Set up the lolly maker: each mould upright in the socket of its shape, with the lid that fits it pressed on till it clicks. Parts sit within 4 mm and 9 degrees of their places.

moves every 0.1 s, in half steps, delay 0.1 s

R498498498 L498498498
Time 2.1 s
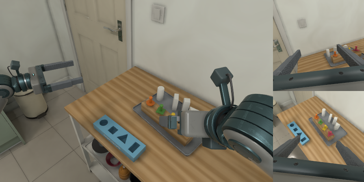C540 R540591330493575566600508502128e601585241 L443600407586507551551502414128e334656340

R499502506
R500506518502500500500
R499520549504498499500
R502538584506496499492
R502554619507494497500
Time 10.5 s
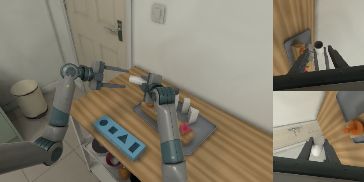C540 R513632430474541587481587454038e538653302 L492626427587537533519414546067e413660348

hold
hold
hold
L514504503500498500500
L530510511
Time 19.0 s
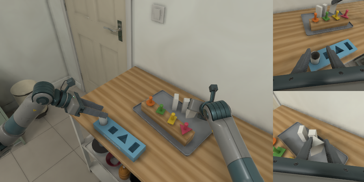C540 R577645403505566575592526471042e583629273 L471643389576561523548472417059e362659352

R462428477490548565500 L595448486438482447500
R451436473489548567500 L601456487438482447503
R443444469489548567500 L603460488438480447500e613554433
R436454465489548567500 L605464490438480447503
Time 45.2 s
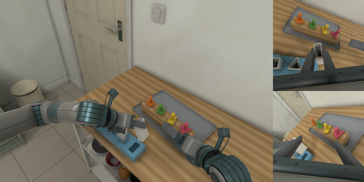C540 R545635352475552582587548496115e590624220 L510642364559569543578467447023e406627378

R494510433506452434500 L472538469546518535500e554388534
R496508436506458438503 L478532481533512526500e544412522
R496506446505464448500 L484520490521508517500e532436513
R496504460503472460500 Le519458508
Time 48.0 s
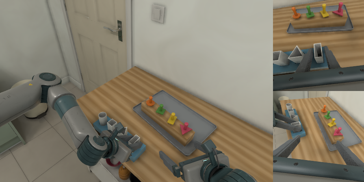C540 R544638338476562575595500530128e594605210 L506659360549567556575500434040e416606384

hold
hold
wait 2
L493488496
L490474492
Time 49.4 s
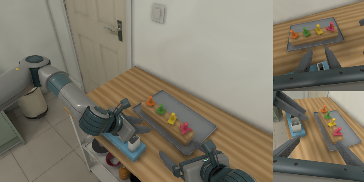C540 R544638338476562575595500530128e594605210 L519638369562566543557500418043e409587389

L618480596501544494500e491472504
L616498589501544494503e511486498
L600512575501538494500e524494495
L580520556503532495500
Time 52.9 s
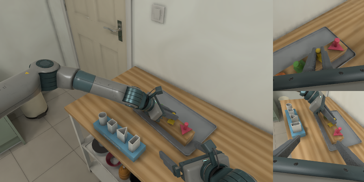C540 R544638338476562575595500530128e594604210 L552651390575563521527500404016e419591386

L495418497e499442506
L480400487500502500500e483428511
L459398471500506500500e466428515
L426412447500510500500e434436520
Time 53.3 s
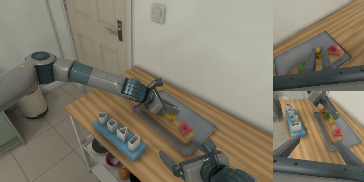C540 R544638338476562575595500531128e594604210 L550638388575563520526501403016e416582388

L396428424500514500500e411448523
L373448408500518500500e395466522
L361464398500520500500e385476520
L353480394498522502500e384488513
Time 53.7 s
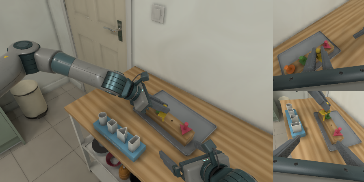C540 R544638338476562575595500531128e594605210 L532628376576563515518501402016e400575391

L355490394498520502500e383494511
L371500406498518502500e398500506
L394508421498516500500e420510501
L428512445500512502500
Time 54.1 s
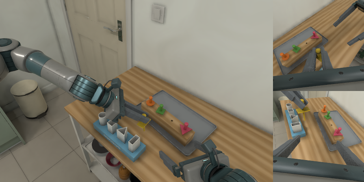C540 R544638338476562575595500531128e594604210 L512627361578563507509501400016e384575392

L458510468
L479506485
hold
hold
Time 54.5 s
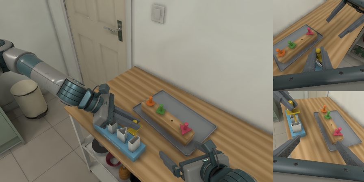C540 R544638338476562575595500530128e594605210 L507629357577564505506501400016e380576392

hold
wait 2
L498514498500500502500
L499534496497500503500
Re500502502 L499556496e508536500
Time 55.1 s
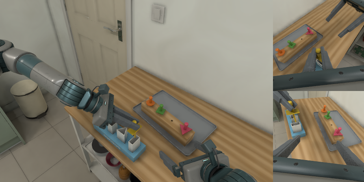C540 R544638338476562575595500531128e594605210 L507630357577564504505500400016e380577392

L497572497497500503500
L497572497
L497564497
L497548497
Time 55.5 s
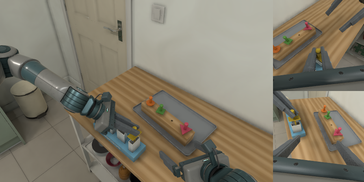C540 R544638338476562575595500530128e594604210 L507641357575566503505499400016e381585392

L498534498
L498526500
L498522500
L498518500
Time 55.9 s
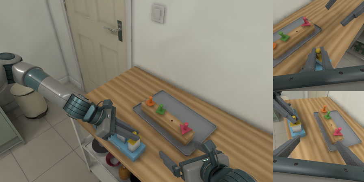C540 R544638338476562575595500530128e594604210 L507646357575565503505499400016e381590392

L496520499
hold
Le506502499
L497510497
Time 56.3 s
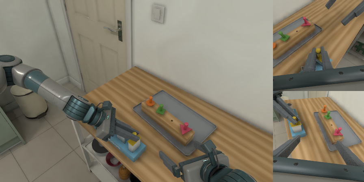C540 R544638338476562575595500531128e594604210 L507647357576564504505500400016e380591392

L497502497499500504500
L497500497
hold
hold
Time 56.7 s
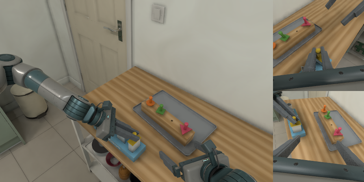C540 R544638338476562575595500530128e594604210 L507647357576565504505500400016e381589392

hold
hold
hold
L498500500500500502520
hold
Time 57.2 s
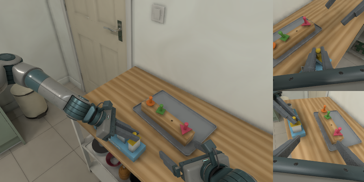C540 R544638338476562575595500530128e594604210 L507647357576565504505500400019e381589392

L498498500500500500500
hold
L494492499
L488480499
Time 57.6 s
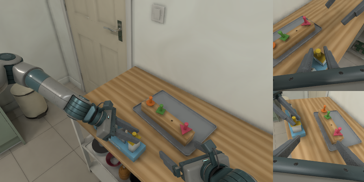C540 R544638338476562575595500530128e594604210 L507647357575566504505500400036e381589392

L493458503
L508434510500498500500e507446504
L545424520500494498500e542436503
L593430535500492498500e582444502
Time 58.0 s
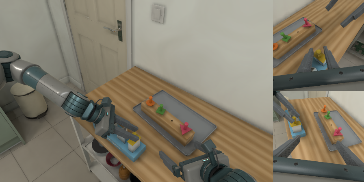C540 R544638338476562575595500530128e594604210 L507640358575566504506499400036e382582392

L631452545500490498504e616460495
L657470551501490496500e636480487
L666488553501488496504e644496479
L668506554503488497500e646514471
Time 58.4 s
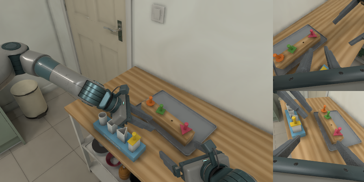C540 R544638338476562575595500530128e594604210 L527633365576565508511499401045e401577391

L655522549503488497500e634524466
L631534539503490497500
L594534527
L556526516501496496500
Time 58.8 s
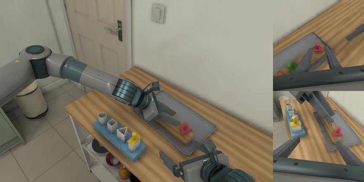C540 R544638338476562575595500530128e594605211 L551637372576564512516500401045e421581386

hold
L507506504
L502502500
hold
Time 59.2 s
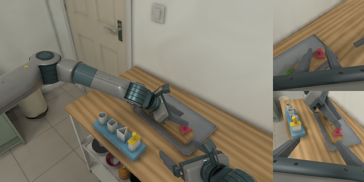C540 R544638338476562575595500530128e594605211 L557639374576563513517500402045e423583385

hold
hold
hold
L504510499
L514526501
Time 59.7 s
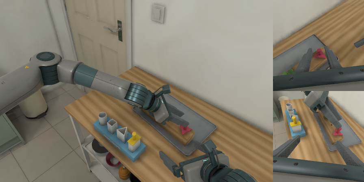C540 R544638338476562575595500530128e594605210 L557640374576563513517500402045e424584385

L526544504
L531556507502498500500e539534480
L532556505
L528548504
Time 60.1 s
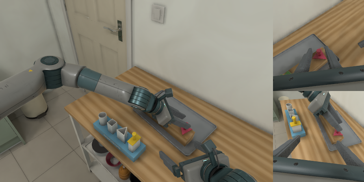C540 R544638338476562575595500530128e594605210 L561647375576563514518500402045e429589382

L518532502
hold
hold
L498500500500500500460
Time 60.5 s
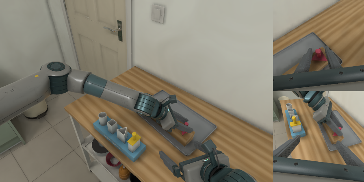C540 R544638338476562575595500530128e594605210 L564652375576563514518500402045e431592381

L498498500500500500460
L498498500500500500460
hold
L496496499
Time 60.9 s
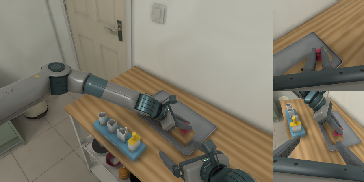C540 R544638338476562575595500530128e594605210 L564652375576563514518500402016e431592381

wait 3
L498488498
L498474498
L496446499
L492418498500498500500
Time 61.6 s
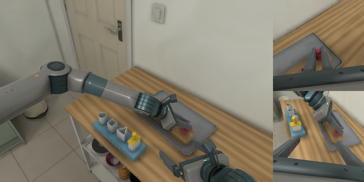C540 R544638338476562575595500530128e594605210 L564649375576563514518500402016e431590381

L476400499500492500500e483436513
L450398495500484500500e472438516
L409414494500468500500e450454524
L370430494500456500500e434468529
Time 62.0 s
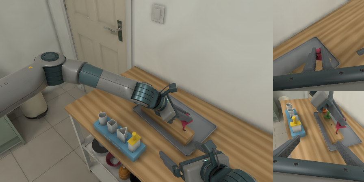C540 R544638338476562575595500531128e594604210 L558634375575563520526500403016e426580384

L340452491500446500500e428484529
L326464492500442500500e433490524
L318474491500440500500e443494518
L314482490500438500500e451498516
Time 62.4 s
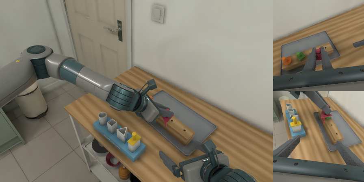C540 R544638338476562575595500531128e594604210 L533628373566563540552500415016e415578388

L312488489500438500500e463500510
L314496490500438500500e476502507
L334504490502444502500e489500504
L363512490502454502500e498482502
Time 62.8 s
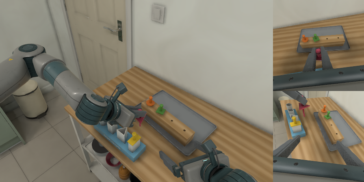C540 R544638338476562575595500531128e594604210 L505627372551563559576499435016e409578390

L407512494502468502500e509468496
L444510496500480502500e509466496
Le507472497
L486502499
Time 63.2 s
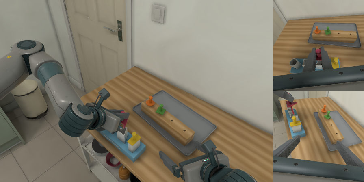C540 R544638338476562575595500530128e594604210 L493628371541563566585500447016e410574389

hold
hold
hold
hold
L498516500498500502500e502492498
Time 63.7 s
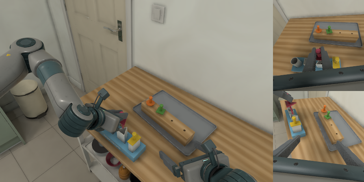C540 R544638338476562575595500530128e594604210 L493629371541564566585500447016e410573389

L498534500497500503500e509486496
L498558500495500505500e509506498
L496572499e511528496
L497572497e506540501
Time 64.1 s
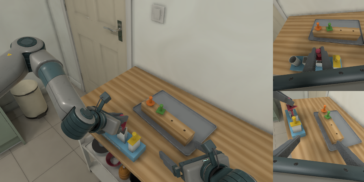C540 R544638338476562575595500530128e594605210 L493636371539566564585501448016e411573389

L497564497
L497548497
L496536499
L498526500500500500500
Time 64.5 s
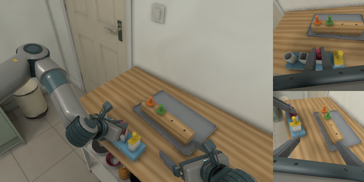C540 R544638338476562575595500530128e594604210 L493645371539566564585501447016e412579389

L498522500
L498520500
L496522499
hold
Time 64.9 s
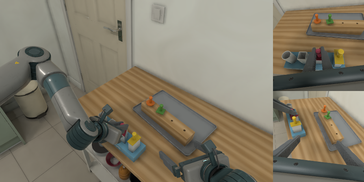C540 R544638338476562575595500531128e594604210 L493647371539565565585501448016e412581389

L496520499
L496512499
L496504499
L496502499
hold
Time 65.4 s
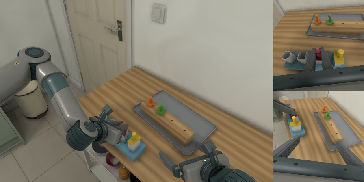C540 R544638338476562575595500530128e594605210 L493647371539565565585501448016e412581389

hold
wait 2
L498498500500500500500
hold
hold
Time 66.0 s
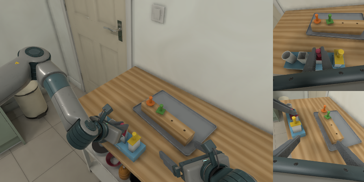C540 R544638338476562575595500530128e594604210 L493647371539566564585501447016e412581389

hold
L498498500500500500520
hold
hold
hold
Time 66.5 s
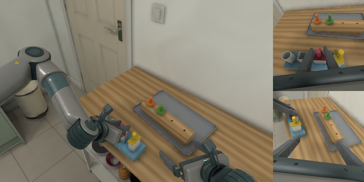C540 R544638338476562575595500530128e594604210 L493647371539566564585501447036e412581389

L497498497
L493490492
L492480488
L501456494500506500500
L518434504500512500500
L550428534500524500500e464438506
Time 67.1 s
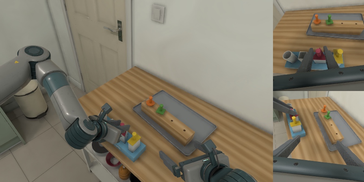C540 R544638338476562575595500531128e594604210 L493643370540566564584501446036e411577389

L582438563500534498505e451440508
L609456590501540496500e451456508
L624474605501544496504e462478506
L632492609503546497500e481496504
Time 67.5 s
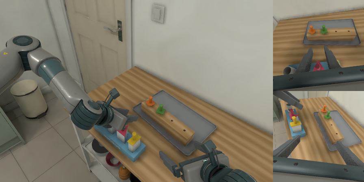C540 R544638338476562575595500530128e594604210 L506634380550566556574501433044e404569390

L632510609503548495500e493512503
L617524593503544495500e508520500
L594532574501536494500e519528498
L563528549501526494500e519528498
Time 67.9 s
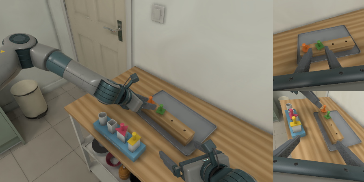C540 R544638338476562575595500530128e594604210 L526636396563565543556501417044e405570390

L537518529501516496503
L515510514
hold
hold
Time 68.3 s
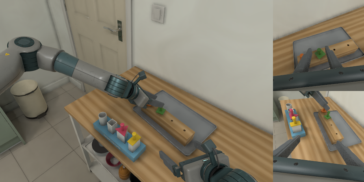C540 R544638338476562575595500530128e594604210 L532639401567564537548500413047e406572390

hold
hold
hold
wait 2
L505512503
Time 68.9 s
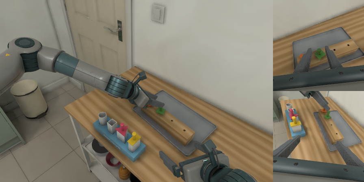C540 R544638338476562575595500530128e594604210 L533640401568564537548500412047e406573390

L513528507
L524546511
L530554515e537542492
Re499510504 L530556515e535542491
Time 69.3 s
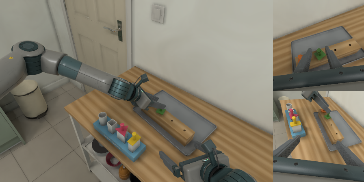C540 R544638338476562575595500530128e594604210 L536646403567564537548500412047e410578389

L524548513e533538491
L515530507e524526493
hold
hold
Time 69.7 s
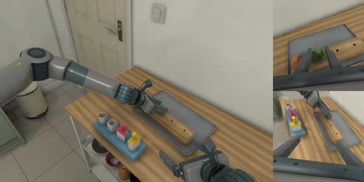C540 R544638338476562575595500530128e594605210 L539652405567564537548500412047e413582388

L498500500502500500460
L498500500500500500460
L498498500500500500470
hold
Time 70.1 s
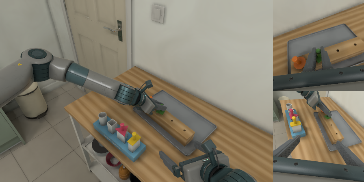C540 R544638338476562575595500531128e594605210 L540652405567564537548500412015e414582388

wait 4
L498490498
L498476498
L498450498
L494424499e496444501
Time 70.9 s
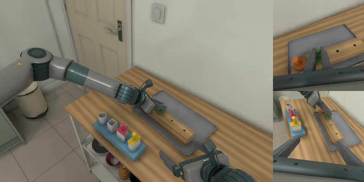C540 R544638338476562575595500530128e594605210 L540650405567564537548500412015e413580388

L481406492500502500500e481430504
L464400486500504500500e462420506
L431410470500508500500e430428511
L397428457500512500500e398442514
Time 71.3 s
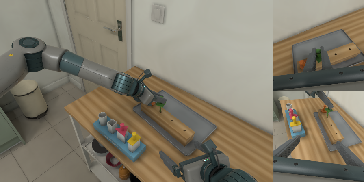C540 R544638338476562575595500531128e594605210 L535635403568564536547500412016e408569389

L370446447500514500500e372456515
L354462439500516500500e354466511
L346474435498516500500e350476504
L343482433498516500500e343482496
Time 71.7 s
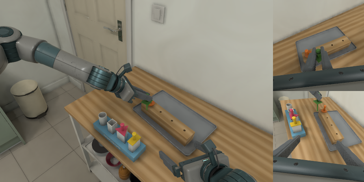C540 R544638338476562575595500531128e594604210 L514628394571563531540501408016e386563391

L343490433498516502500e345490488
L347498433500518502500e347498480
L366506440500516502500e366500477
L390512451498512500500e391506476
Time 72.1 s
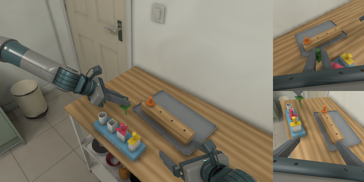C540 R544638338476562575595500531128e594604210 L491627384573563525532501405016e362562389

L427512468498508500500e428506482
L457510480e459506489
L480506489500504502500e480504496
Le494502499
